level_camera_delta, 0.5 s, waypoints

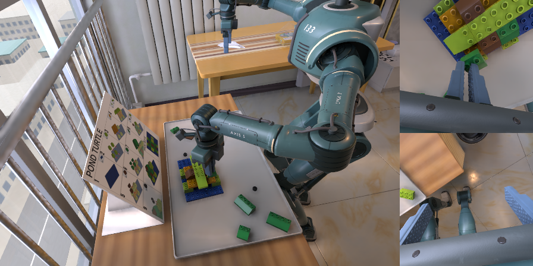R 95 445 1166, 0 100 0, 20 0 98, 110. L -17 603 532, 1 100 0, 55 0 83, 8. Base. Camera 700, -5 64 77, 100 8 0

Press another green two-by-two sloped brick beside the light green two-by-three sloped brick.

R500500500 L498505501499498500492 B500500500
